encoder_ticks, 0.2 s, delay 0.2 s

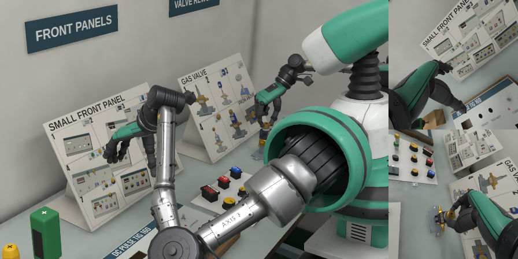R joints 107 82 -107 93 -57 60 121, 480 -382 117, -1 0 -100, 51 86 -1, 10, tips 15 29 124, 16 62 125, 7 44 69, -10 40 61, -21 40 55. L joints 39 51 -13 129 48 -101 37, 468 249 210, 0 0 -100, -100 0 0, 96, tips 15 12 123, 21 -106 124, 4 -106 125, -13 -107 122, -28 -104 102. Torso joints 237. Base. Camera -283 1006 779, 56 -72 -41, -78 -62 4
3270,2984,825,3102,1394,2736,3421,10,15,29,124,16,62,125,7,44,69,-10,40,61,-21,40,55,2490,2625,1906,3513,2594,901,2469,96,15,12,123,21,-106,124,4,-106,125,-13,-107,122,-28,-104,102,237,0,0,2048

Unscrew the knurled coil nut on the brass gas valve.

3254,2766,798,2832,1514,3088,2873,0,17,48,118,19,43,118,7,44,65,-10,41,57,-21,41,52,2492,2625,1906,3514,2595,899,2470,96,15,12,123,21,-106,124,4,-106,125,-13,-107,122,-28,-104,102,236,0,0,2048
